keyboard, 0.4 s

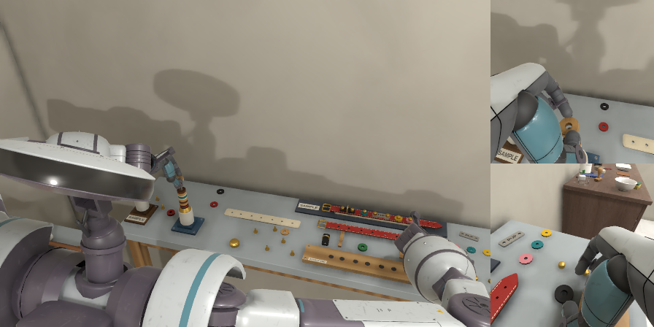R 556 1094 956, 13 90 41, 95 0 -30, 29, tips 24 24 134, 25 93 135, 9 54 93. L -292 900 1231, 41 91 11, 22 2 -97, 13, tips 24 -34 134, 26 -79 136, 9 -55 82. Camera 1934, -4 57 82, 100 7 0

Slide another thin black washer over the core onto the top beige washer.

L> f21 x13 thumb 0 -1 0 middle 0 0 -2
